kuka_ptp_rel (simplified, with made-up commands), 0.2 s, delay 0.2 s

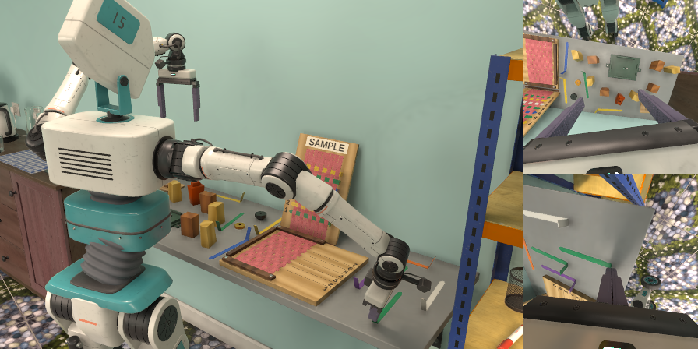R joints 66 112 -124 57 -14 60 10, 106 -731 36, 39 17 -91, -91 23 -35, 0. L joints 132 8 -115 60 -46 98 -134, 504 66 407, 0 0 -100, 0 100 0, 128. Torso joints 388. Base. Camera -1012 -879 816, 87 36 -34, 38 -92 -1

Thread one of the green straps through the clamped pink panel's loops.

R: PTP_REL {A1 -5.72, A2 2.68, A3 9.64, A4 1.44, A5 -4.02, A6 5.25, A7 0.07}
L: PTP_REL {A1 -0.07, A2 -0.17, A3 -0.01, A4 -0.22, A5 0.00, A6 0.06, A7 -0.03}
